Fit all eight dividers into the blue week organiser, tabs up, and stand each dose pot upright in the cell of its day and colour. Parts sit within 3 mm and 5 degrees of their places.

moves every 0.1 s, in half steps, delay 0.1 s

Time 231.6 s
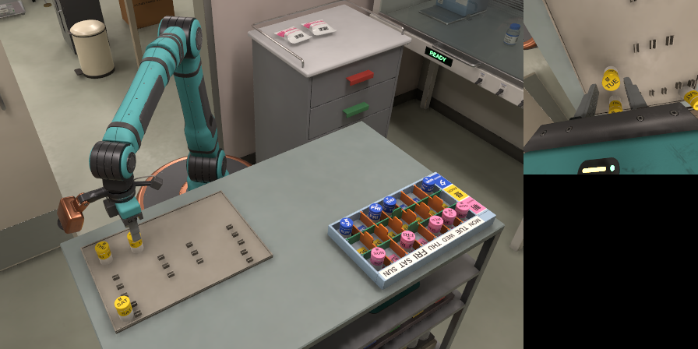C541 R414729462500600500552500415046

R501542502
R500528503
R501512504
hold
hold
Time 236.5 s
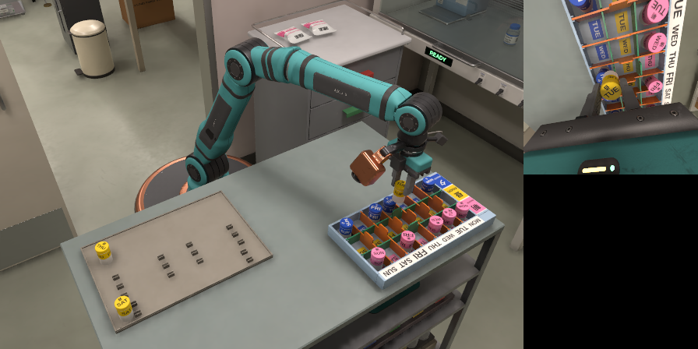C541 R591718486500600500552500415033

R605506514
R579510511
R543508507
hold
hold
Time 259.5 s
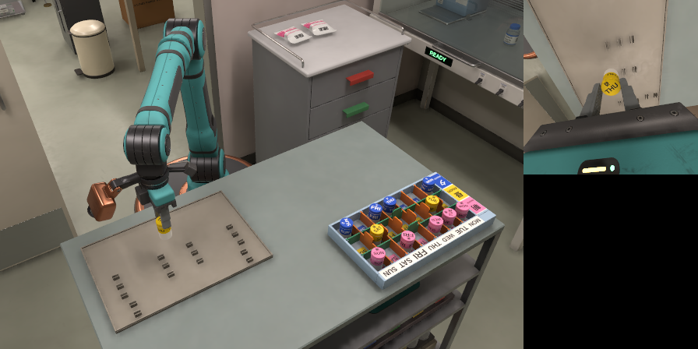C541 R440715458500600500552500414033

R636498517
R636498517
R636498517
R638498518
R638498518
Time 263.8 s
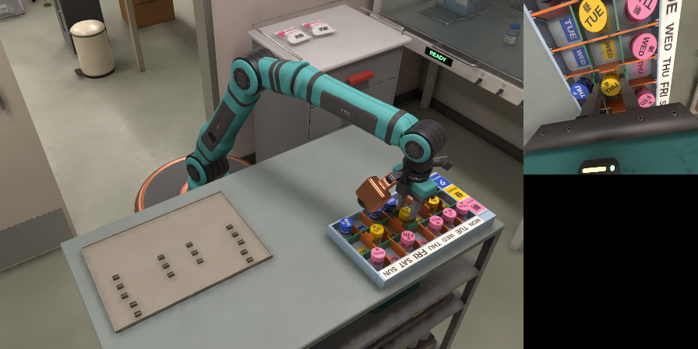C541 R592731476500600500552500415033

hold
hold
R497498500500500500513
hold
hold
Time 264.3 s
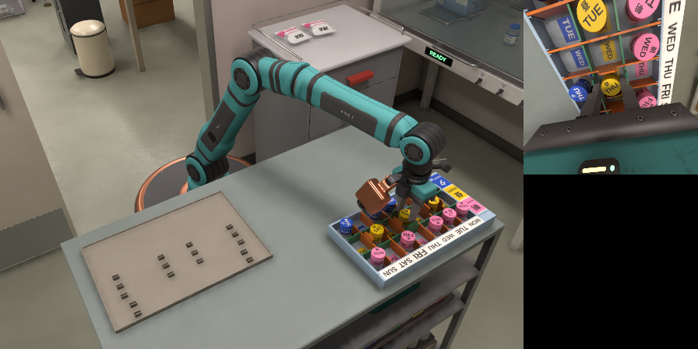C541 R592732476500600500552500415042

hold
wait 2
R498466501
R495432504
R486398515
R470386529500500500540
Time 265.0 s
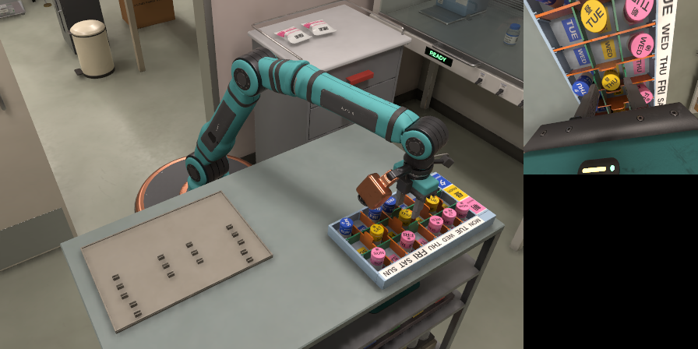C541 R591723476500600500552500415046

R447396552500500500540
R427414571500500500540
R413436586500500500539
R407450591
R406460593
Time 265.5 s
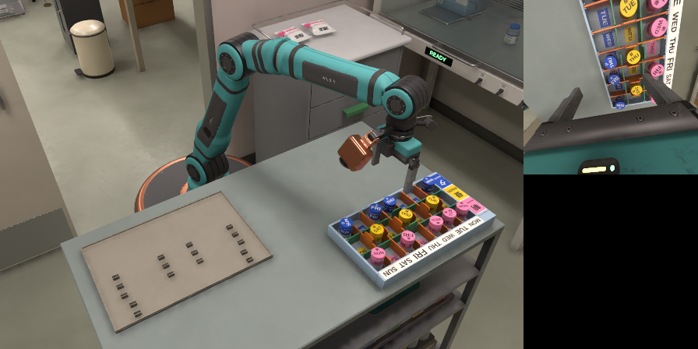C541 R577706491500600499552499414110

R407464591
R419470581
R436476564
R462486538
hold
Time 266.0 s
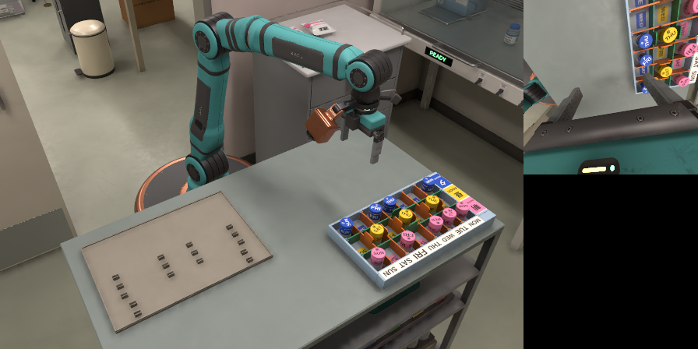C541 R560700507500600499552499414110

hold
hold
hold
hold
hold
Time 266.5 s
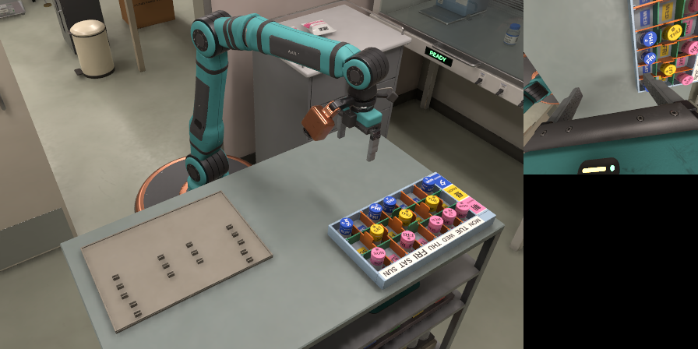C541 R560700507500600500552500415110

hold
hold
hold
hold
hold
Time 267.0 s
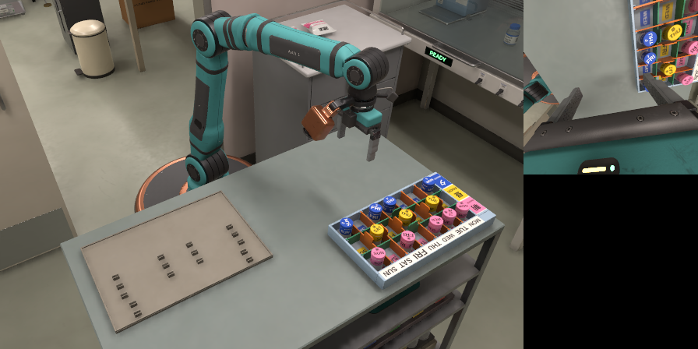C541 R560700507500600500552500415110

done
